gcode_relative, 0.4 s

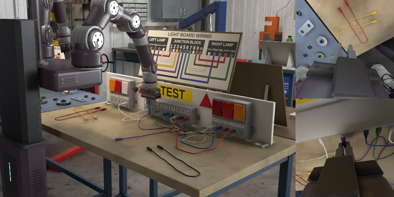R 489 -107 58, 8 0 -100, -1 -100 0, 11. L 329 374 260, 9 -11 -99, -71 -71 1, 21. Base. Camera -802 -1442 530, 67 71 -21, 73 -69 0

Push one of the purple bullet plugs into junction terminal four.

T1 G91 G1 X5.2 Y1.1 Z0.2 A0.0 B0.0 C0.0 S0.0
